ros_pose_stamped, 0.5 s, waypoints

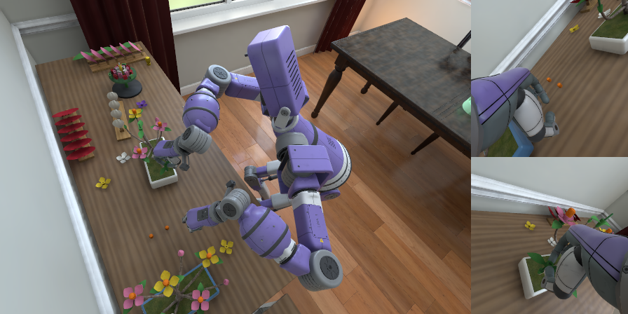R 563 129 168, 6 -2 -100, 93 -36 6, 1, tips 18 34 106, 18 57 108, 7 43 71, -10 40 63. L 441 324 101, 0 0 -100, -100 -5 0, 9, tips 17 -30 106, 18 -64 107, 7 -43 74, -10 -41 66. Base. Camera 418 594 923, -12 -55 -83, -99 5 11
right_pose: {position: {x: 0.5626, y: 0.1290, z: 0.1675}, orientation: {x: 0.824, y: 0.566, z: 0.019, w: 0.022}}
right_gripper: {position: 0.0011}
right_thumb: {thumb_x: 0.0176, thumb_y: 0.0341, thumb_z: 0.1061}
right_index: {index_x: 0.0185, index_y: 0.0570, index_z: 0.1078}
right_middle: {middle_x: 0.0066, middle_y: 0.0434, middle_z: 0.0709}
right_ring: {ring_x: -0.0101, ring_y: 0.0403, ring_z: 0.0630}
left_pose: {position: {x: 0.4414, y: 0.3238, z: 0.1013}, orientation: {x: -0.723, y: 0.691, z: 0.001, w: 0.002}}
left_gripper: {position: 0.0087}
left_thumb: {thumb_x: 0.0171, thumb_y: -0.0300, thumb_z: 0.1060}
left_index: {index_x: 0.0176, index_y: -0.0644, index_z: 0.1075}
left_middle: {middle_x: 0.0067, middle_y: -0.0431, middle_z: 0.0736}
left_ring: {ring_x: -0.0099, ring_y: -0.0407, ring_z: 0.0656}
base: {forward: 0.0000, left: 0.0000, turn_left: 0.000}

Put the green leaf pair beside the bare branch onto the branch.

right_pose: {position: {x: 0.5625, y: 0.1288, z: 0.1482}, orientation: {x: 0.823, y: 0.567, z: 0.019, w: 0.023}}
right_gripper: {position: 0.0006}
right_thumb: {thumb_x: 0.0177, thumb_y: 0.0361, thumb_z: 0.1052}
right_index: {index_x: 0.0189, index_y: 0.0553, index_z: 0.1069}
right_middle: {middle_x: 0.0066, middle_y: 0.0434, middle_z: 0.0696}
right_ring: {ring_x: -0.0101, ring_y: 0.0413, ring_z: 0.0620}
left_pose: {position: {x: 0.4413, y: 0.3239, z: 0.1011}, orientation: {x: -0.723, y: 0.691, z: 0.001, w: 0.002}}
left_gripper: {position: 0.0091}
left_index: {index_x: 0.0173, index_y: -0.0646, index_z: 0.1081}
left_middle: {middle_x: 0.0067, middle_y: -0.0432, middle_z: 0.0728}
left_ring: {ring_x: -0.0099, ring_y: -0.0407, ring_z: 0.0657}
